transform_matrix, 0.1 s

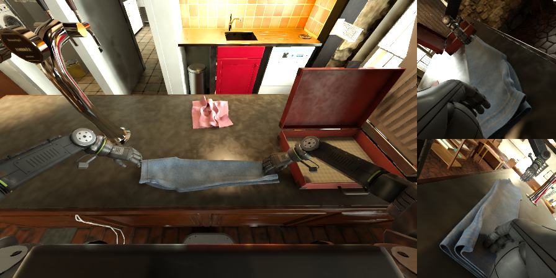R 424 -306 14, -1 7 -100, -6 100 7, 50, tips 13 8 104, 18 70 105, 3 70 105, -11 71 102, -23 72 92. L 416 341 82, 0 0 -100, -9 100 0, 50, tips 12 -8 104, 18 -70 105, 3 -71 106, -11 -71 102, -23 -73 92. Base. Head 0 52. Camera 129 0 637, 62 0 -79, 0 -100 0
right matrix: -0.998 -0.057 -0.006 0.424 -0.058 0.996 0.070 -0.306 0.002 0.070 -0.998 0.014; gripper: 0.050; thumb: 0.013 0.008 0.104; index: 0.018 0.070 0.105; middle: 0.003 0.070 0.105; ring: -0.011 0.071 0.102; little: -0.023 0.072 0.092
left matrix: -0.996 -0.092 -0.004 0.416 -0.092 0.996 -0.002 0.341 0.005 -0.001 -1.000 0.082; gripper: 0.050; thumb: 0.012 -0.008 0.104; index: 0.018 -0.070 0.105; middle: 0.003 -0.071 0.106; ring: -0.011 -0.071 0.102; little: -0.023 -0.073 0.092
base: 0.000 0.000 0.000
head: 0.001 0.906

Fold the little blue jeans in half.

right matrix: -0.998 -0.057 -0.005 0.424 -0.058 0.996 0.068 -0.306 0.001 0.068 -0.998 0.011
